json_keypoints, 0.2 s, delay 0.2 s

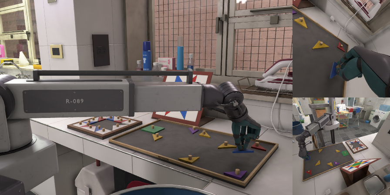R 540 -569 934, 0 0 -100, 91 -42 0, 5, tips 15 39 121, 24 62 123, 6 56 122, -8 29 72, -18 31 64. Base. Camera -388 -659 1307, 87 44 -21, 44 -90 -3
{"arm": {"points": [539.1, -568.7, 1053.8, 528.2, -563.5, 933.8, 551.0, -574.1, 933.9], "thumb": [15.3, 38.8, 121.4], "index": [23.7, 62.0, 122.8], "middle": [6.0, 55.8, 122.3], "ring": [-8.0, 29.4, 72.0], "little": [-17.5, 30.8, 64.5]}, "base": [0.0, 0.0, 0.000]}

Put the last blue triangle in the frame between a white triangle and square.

{"arm": {"points": [559.2, -501.3, 1060.6, 550.7, -497.1, 940.5, 568.9, -505.5, 940.6], "thumb": [15.3, 41.5, 120.3], "index": [24.0, 60.9, 122.4], "middle": [6.0, 54.3, 121.7], "ring": [-8.2, 29.3, 70.9], "little": [-17.1, 31.0, 65.4]}}
